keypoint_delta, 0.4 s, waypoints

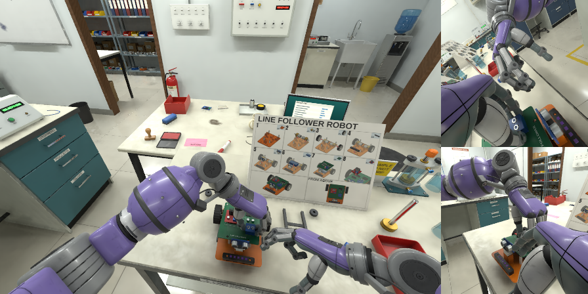R 133 453 149, -61 77 -18, -46 -17 87, 80, tips 15 -1 124, 24 95 126, 6 94 126, -10 40 66. L 82 470 247, 8 100 -6, -97 9 21, 22, tips 15 -27 125, 25 -65 126, 6 -65 126, -10 -40 66. Base. Camera 560, 0 61 79, 100 0 0

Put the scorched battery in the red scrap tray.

R500500500502501496498499504t500500500i500500500m499500500r500500500 L500500500516499497484502503t502478492i498508496m500507495r500500497 B500500500
